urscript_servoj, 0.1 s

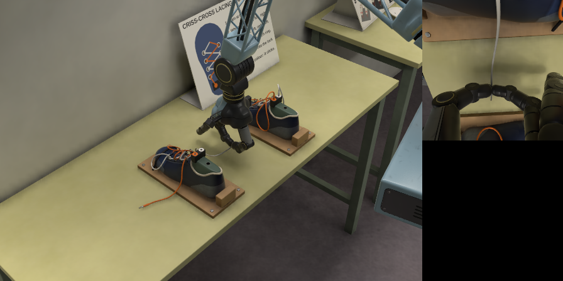R joints 11 59 0 105 0 14 7, 665 -126 40, 1 -1 -100, 95 -31 1, 0, tips 0 -13 157, 30 114 166, 0 7 160, -30 118 163. Torso joints 693. Base. Camera 60 969 1087, 41 -66 -63, -86 -52 -2
servoj([0.1957, 1.0368, -0.0082, 1.8397, 0.0016, 0.2512, 0.1142])
rq_move(255)
set_thumb([0.000, -0.013, 0.157])
set_index([0.030, 0.114, 0.166])
set_middle([0.000, 0.007, 0.160])
set_ring([-0.030, 0.118, 0.163])
set_torso([0.693])
set_base([0.000, 0.000, 0.0000])

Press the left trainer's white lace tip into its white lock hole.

servoj([0.2009, 0.9685, -0.0234, 1.8850, 0.0018, 0.2858, 0.1162])
set_thumb([0.000, -0.005, 0.153])
set_index([0.030, 0.116, 0.165])
set_middle([0.000, -0.004, 0.153])
set_ring([-0.030, 0.114, 0.166])
